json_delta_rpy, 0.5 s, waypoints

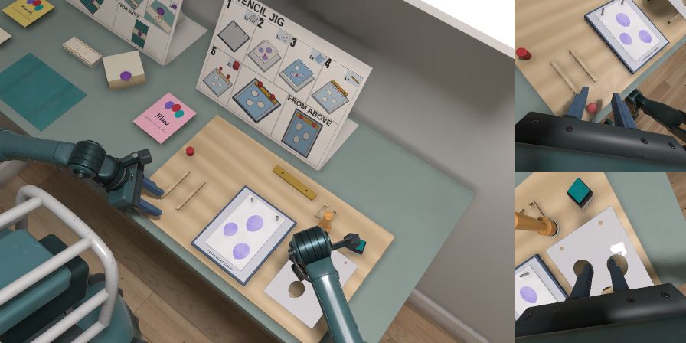R 436 -297 59, 19 -9 -98, -44 -90 0, 30. L 388 93 71, 27 -49 -83, -85 -52 3, 42. Base. Camera 8 -358 1151, 46 24 -86, 52 -86 4

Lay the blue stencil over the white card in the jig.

{"right": {"position": {"x": 2.5, "y": 33.7, "z": 1.1}, "rotation": {"roll": -0.1, "pitch": 0.0, "yaw": 0.0}, "grip": 0.22}, "left": {"position": {"x": -7.2, "y": 15.6, "z": -3.5}, "rotation": {"roll": -2.1, "pitch": -3.6, "yaw": -3.4}}, "base": {"forward": -0.2, "left": -0.1, "turn_left": 0.0}}
